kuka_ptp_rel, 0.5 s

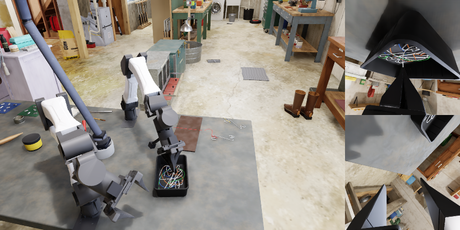R joints -51 -51 146 47 55 5, 240 -359 917, 76 -2 -65, 45 74 51, 75. L joints 60 30 92 17 90 4, 322 -149 847, 34 -57 -75, 83 55 -4, 0. Camera 381 -802 1459, -7 86 -50, 100 6 -3

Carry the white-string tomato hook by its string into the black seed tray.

L: PTP_REL {A1 0.02, A2 0.26, A3 -0.48, A4 0.00, A5 0.00, A6 0.01}
L: GRIP(22.0)
